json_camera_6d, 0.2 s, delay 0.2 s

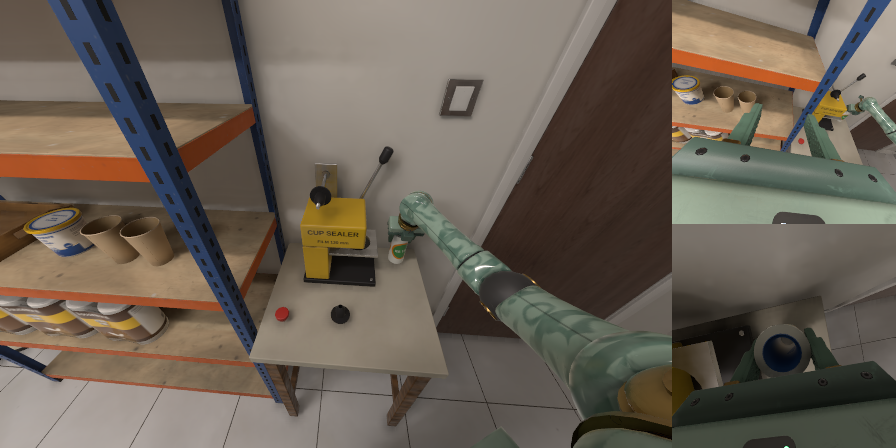R 226 53 793, 3 48 88, 100 4 -6, 56. L -420 -27 147, 13 -25 96, 99 7 -12, 60. Base. Head -22 38. Camera 647, 0 -79 -62
{"right": {"position": [0.226, 0.053, 0.793], "rotation": [0.067, -0.875, 0.480, 0.997, 0.044, -0.059], "gripper": 0.056}, "left": {"position": [-0.420, -0.027, 0.147], "rotation": [0.036, -0.965, -0.259, 0.991, 0.068, -0.119], "gripper": 0.060}, "base": [0.000, 0.000, 0.000], "head": [-0.379, 0.665]}

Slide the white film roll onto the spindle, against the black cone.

{"right": {"position": [0.215, 0.038, 0.709], "rotation": [0.039, -0.965, 0.258, 0.994, 0.012, -0.106], "gripper": 0.052}, "left": {"position": [-0.420, -0.027, 0.146], "rotation": [0.036, -0.965, -0.259, 0.991, 0.068, -0.118], "gripper": 0.060}, "base": [0.000, 0.000, 0.001], "head": [-0.378, 0.665]}
